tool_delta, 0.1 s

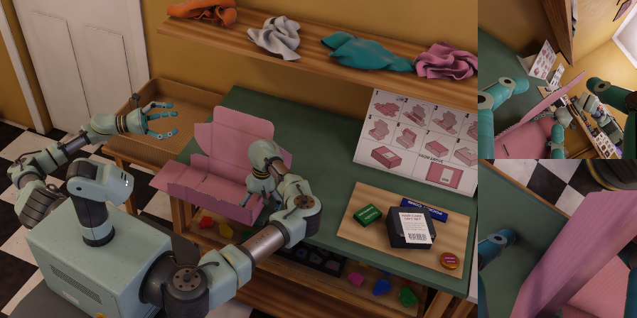R 82 1221 1056, -3 100 0, -93 -3 37, 115, tips 0 -65 146, 52 33 146, -62 33 146. L -207 1022 1266, 99 -13 9, -12 -99 -7, 81, tips 0 49 146, 41 -24 147, -42 -24 146. Base. Camera 1237, 1 69 72, 100 -2 0

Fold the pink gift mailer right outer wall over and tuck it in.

R500498518501499500501t500503500i504497502m496500499 L541512501506524465501t500500500i501500500m499500500 B500500500
